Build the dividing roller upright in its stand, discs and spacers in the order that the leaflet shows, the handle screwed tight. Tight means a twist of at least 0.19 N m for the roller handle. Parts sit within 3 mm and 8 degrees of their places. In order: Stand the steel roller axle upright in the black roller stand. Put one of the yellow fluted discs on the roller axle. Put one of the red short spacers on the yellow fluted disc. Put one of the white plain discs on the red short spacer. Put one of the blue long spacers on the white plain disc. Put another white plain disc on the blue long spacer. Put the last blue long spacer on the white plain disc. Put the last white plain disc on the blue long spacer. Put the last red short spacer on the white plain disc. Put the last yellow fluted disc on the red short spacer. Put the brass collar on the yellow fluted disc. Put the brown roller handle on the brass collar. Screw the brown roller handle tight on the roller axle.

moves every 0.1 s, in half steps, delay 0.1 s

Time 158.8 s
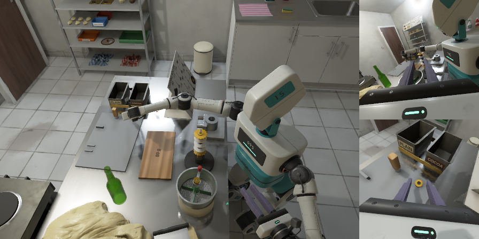C546 R410787540475572565593500536050e496746525 L555719370459507591590518539032e626773326

R499508504
R497518510
R494532517
R493538521
R495534520
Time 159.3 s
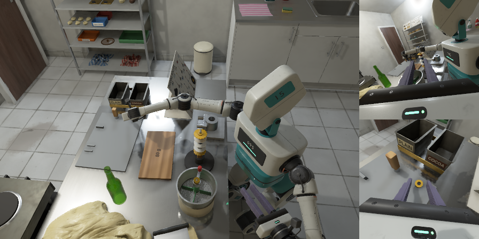C546 R409791542475572565593500536050e496748525 L555719370459507591590518539032e626773326

R498522512
R499510504
hold
hold
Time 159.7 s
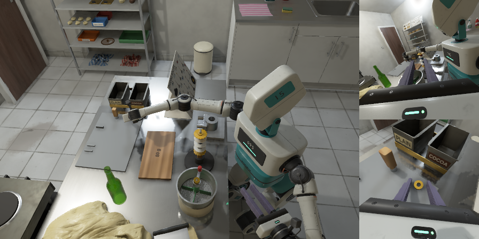C546 R409796545475572565593500536050e496750526 L555719370459507591590518539032e626773326

R500500500500500500460
R500500500500500500460
R500500500500500500460
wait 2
R500500500500500500468
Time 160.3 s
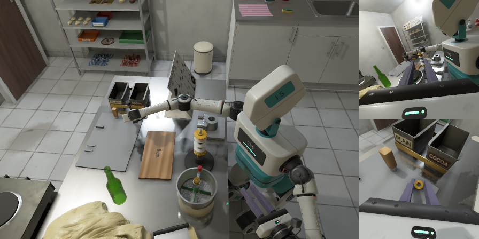C546 R409796545475572565593500536031e496750526 L555719370459507591590518539032e626773326

R500498500
R498486500500498500500
R498468500500494500500
R500440498500490500500
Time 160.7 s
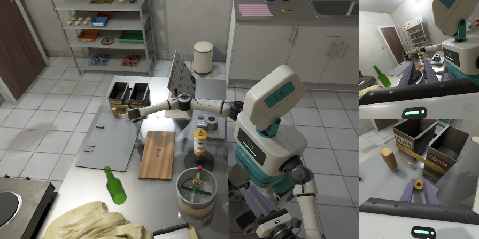C546 R408794544475572565593500537031e496749527 L555719370459507591590518539032e626773326

R500416498500484500500
R501400494500480500500
R501394492500478500500
R506394487500476500500e519452527
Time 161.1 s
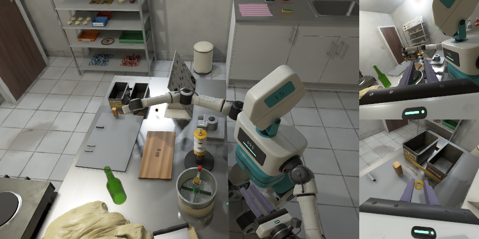C546 R409775543466572561587500549031e498743532 L555719370459507591590518539032e626773326

R508394483500474500500e517456522
R513394479500472500500e518460520
R515398474500470500500
R522400469500468500500
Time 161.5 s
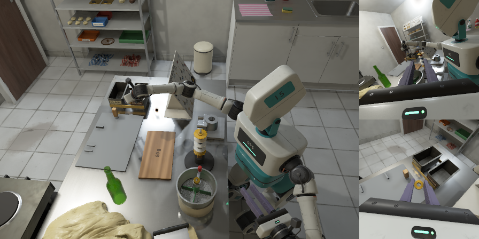C546 R411752539454572552575500566031e502733538 L555719370459507591590518539032e626773326

R527404461500466500500
R532414456500464500500
R537424450500462500500
R541434445500462500500
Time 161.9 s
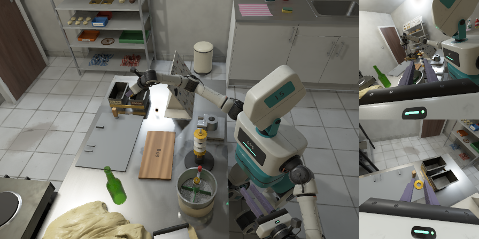C546 R417732530442572538555500584031e506727542 L555719370459507591590518539032e626773326

R546444441500464500500
R550454438500464498500
R553462434500464498500
R555474430500464500500
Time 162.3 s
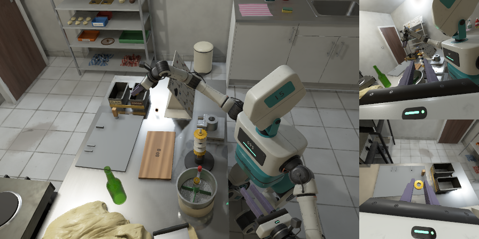C546 R428720517434572521529500596031e509724545 L555719370459507591590518539032e626773326

R560482427498462500500
R562488427498462498500e514492516
R566492426500462498500e516488516
R570496426500464498500e513494512
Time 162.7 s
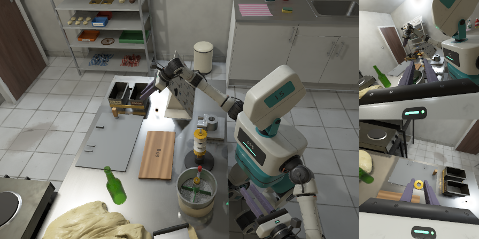C546 R442716502430571501501500600031e511723548 L555719370459507591590518539032e626773326

R572498429498464498500
R573500431498462498500
R577502435498462498500
R581504438500462498500
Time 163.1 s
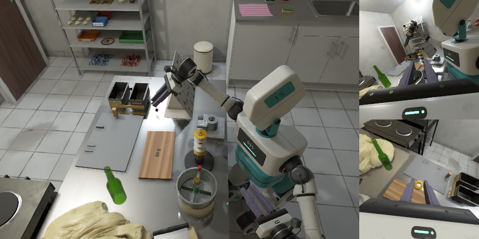C546 R458716487433572482473500596031e513722550 L555719370459507591590518539032e625773326

R584506440500462498500
R588508443498462498500
R591512447498462498500e507502511
R595514450498462498500e509500511
